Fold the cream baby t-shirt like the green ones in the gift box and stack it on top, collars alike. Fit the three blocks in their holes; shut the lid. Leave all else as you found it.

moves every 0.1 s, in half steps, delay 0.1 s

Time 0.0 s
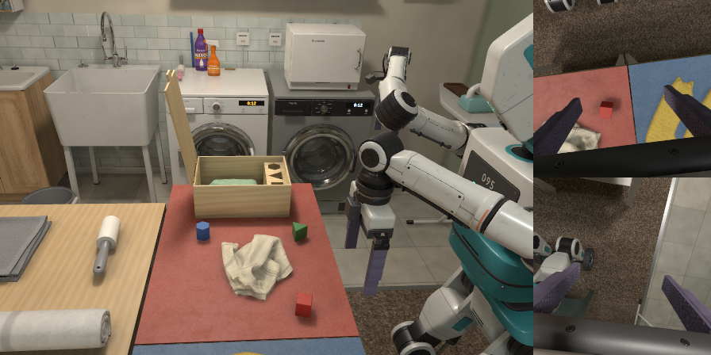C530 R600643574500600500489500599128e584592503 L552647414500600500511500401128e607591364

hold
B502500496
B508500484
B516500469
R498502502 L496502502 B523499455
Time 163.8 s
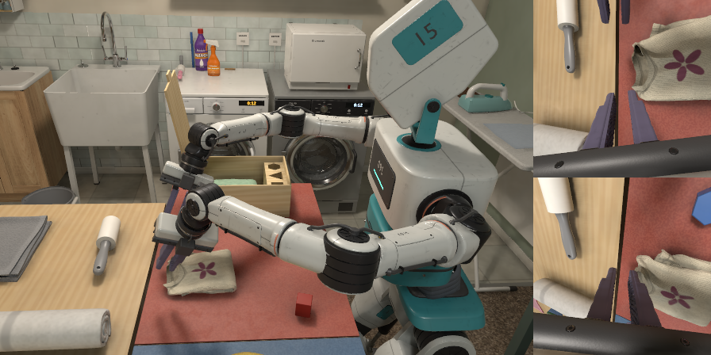C530 R439668467467587463593537504020e518618540 L445668435457586526590538523020e535606373

hold
hold
R508500497502500500529 L504498496504500500500
R518500497504500498500 L509494491508502497500
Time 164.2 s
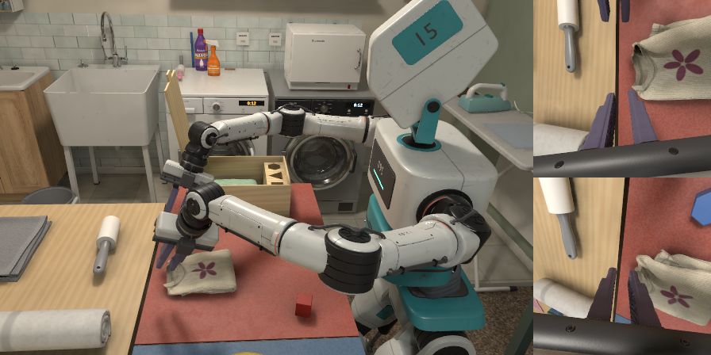C530 R439668467467587463593537504020e518618541 L445668435457586527590538523020e535606373

R524500496504500496500 L515492485510504497500
R526500496506500496500 L517490485510504497500
R530500496506498494500e500484498 L517488485512504497500
R534500493508498493500 L521486482516504495500
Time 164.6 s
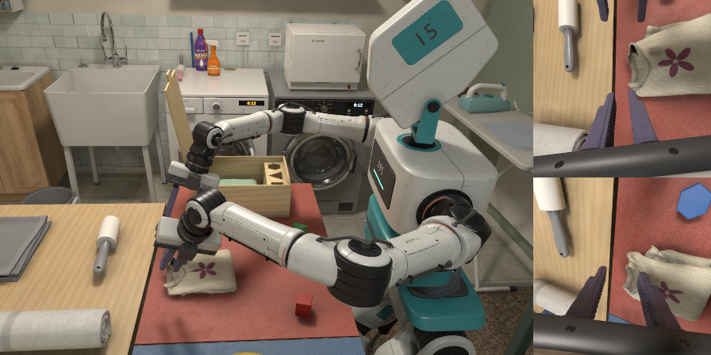C530 R444668466469589466594534505049e518616541 L448666432459585534591534524020e538607368

R537500491508498493500 L524484480518504495500
R539500491508498493500 L526484478516504495500
R540500493507500491500 L528482478518506495500
R541502491509500491500 L530480478520506494500
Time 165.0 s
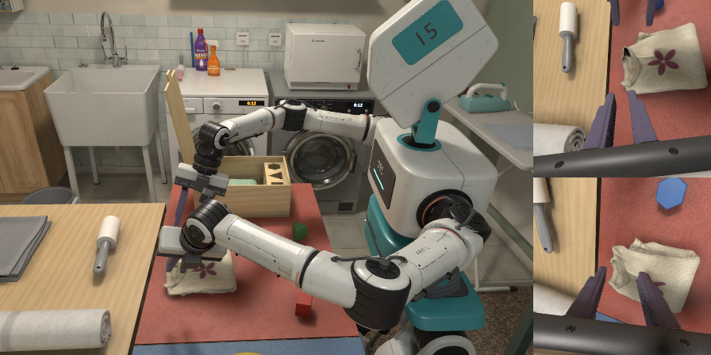C530 R453668464474592471595529508049e519613541 L454662427464581546593528525020e544610362

R541502489509498491500 L532480475520506494500
R541500489509498491500 L536480475520506494500
R541502489511498493500 L536478475524506494500
R539506489512498495500 L536476475530506494500
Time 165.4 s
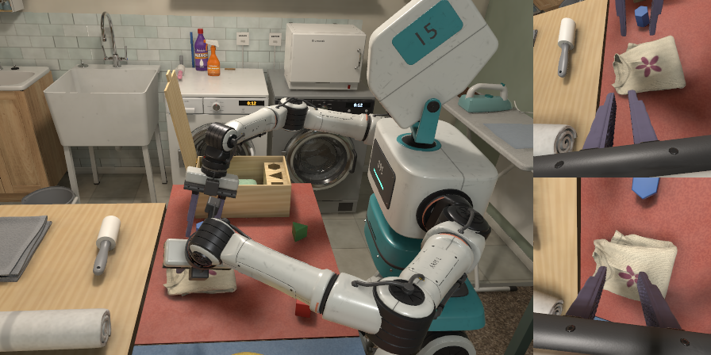C530 R462668462480595477597523511049e519611539 L461657422469574559595521524020e551614355

R537510489512496495500 L536474475534506495500
R537514489513496493500 L538474477534506495500
R535514489512498495500 L536474479532506495500
R533516489510498495500 L536474479530506496500
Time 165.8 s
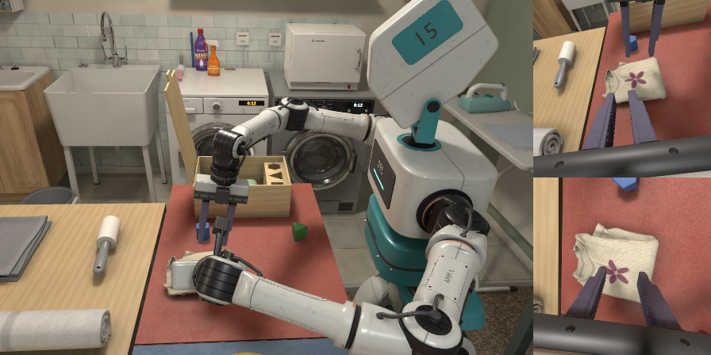C530 R470670460484598486597518515049e519610534 L470652416474558577596511524020e559619349

R529518492510498495500 L534474479526506496500
R527518490510498495500 L532476479524506496500
R525516490510498495500 L531478482524504496500
R523514492508498497500 L529482484522504496500
